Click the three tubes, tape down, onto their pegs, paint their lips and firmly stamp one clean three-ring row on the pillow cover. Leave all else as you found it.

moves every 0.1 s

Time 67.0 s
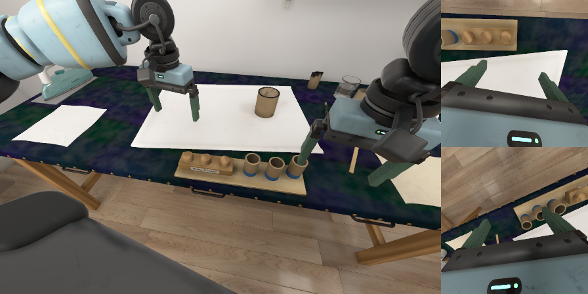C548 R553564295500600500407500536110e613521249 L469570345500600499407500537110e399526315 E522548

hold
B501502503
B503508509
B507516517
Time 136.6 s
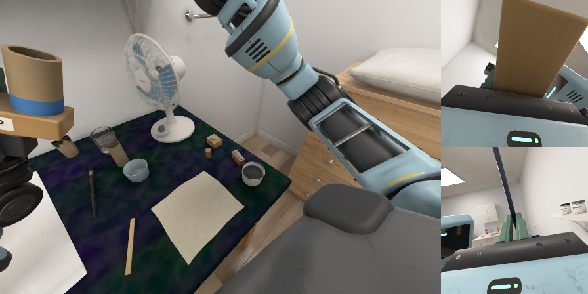C543 R455469317426456450444500583008e553545338 L436508299537411525531487406050e390582216 E466543

R456494470
R459496471
R474499482
R492500494
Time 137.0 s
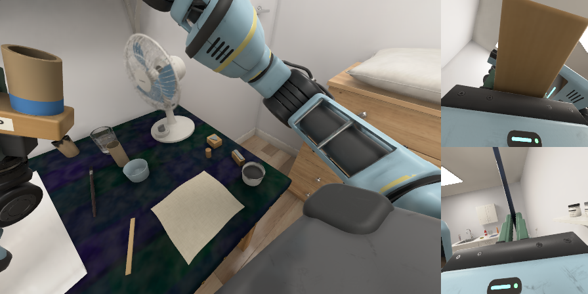C543 R439468306426455450444500583008e538542336 L436508299537411525531487406050e390582216 E466543

hold
hold
hold
hold
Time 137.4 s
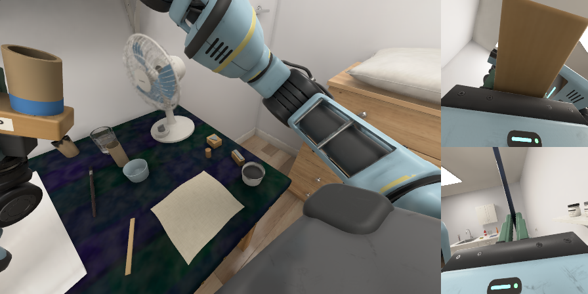C543 R439468306426455450444500583008e538542335 L436508299537411525532487406050e390582216 E466543

hold
L500499500
hold
hold
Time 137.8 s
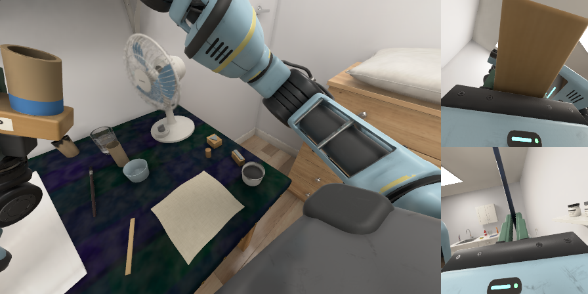C543 R439468306426455450444500583008e538542335 L436508298537411525531487406050e390582216 E466543

R487499492
R477498484
R481499486 L499500499
R493500495
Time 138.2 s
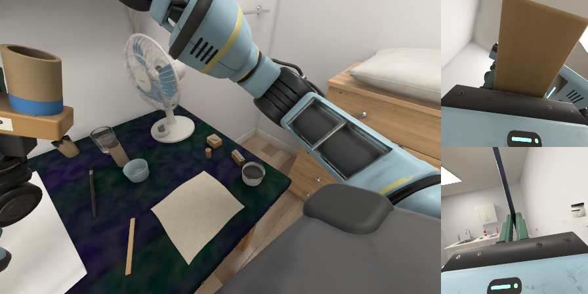C543 R432467301426455450444500583008e533540334 L436508298537411525532487406050e390582216 E466543

hold
hold
hold
hold
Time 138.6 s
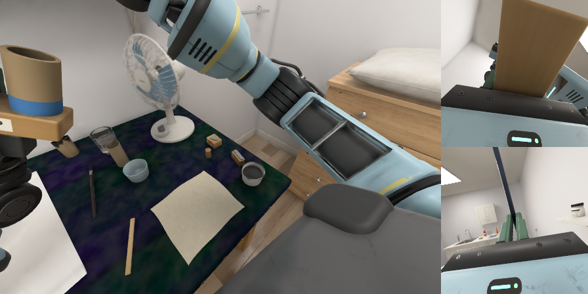C543 R432467301426455450444500583008e532540334 L435508298537411525532487406050e390582216 E466543

E507492
E528468
E558435
E585403
